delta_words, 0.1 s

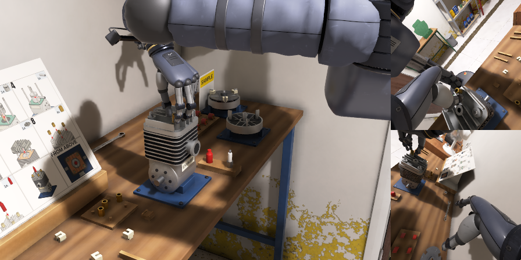R -114 288 1237, 0 100 0, -69 0 -73, 96, tips 15 -12 123, 24 104 125, 7 106 125, -10 40 66, -21 39 59. L -50 364 870, 0 100 0, -67 0 74, 21, tips 15 -29 124, 24 -65 126, 6 -66 125, -10 -42 60, -22 -40 54. Base. Camera 1380, -1 42 91, 100 1 0

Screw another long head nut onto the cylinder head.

R right 0t500500500i500502499m500500500r500500500l500500500 L right 0 open 1t500501500i500499500m500501500r500502505l501500504 B500500500
